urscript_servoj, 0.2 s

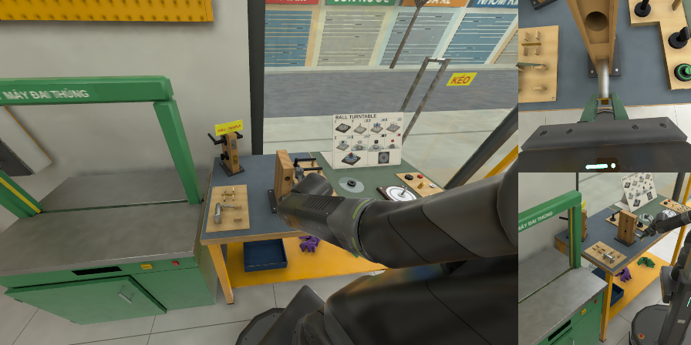R joints -72 2 128 -22 23 -145, 253 289 102, 29 41 -87, 82 -58 0, 24. Torso joints 390. Base. Head 47 38. Camera -112 64 589, 54 58 -61, 73 -68 0
servoj([-1.2518, 0.0423, 2.2258, -0.3864, 0.3956, -2.5232])
rq_move(199)
set_torso([0.390])
set_base([0.000, 0.000, 0.0000])
set_head([0.8224, 0.6588])

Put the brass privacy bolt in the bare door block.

servoj([-1.2233, 0.1008, 2.1638, -0.3572, 0.3895, -2.5751])
rq_move(254)
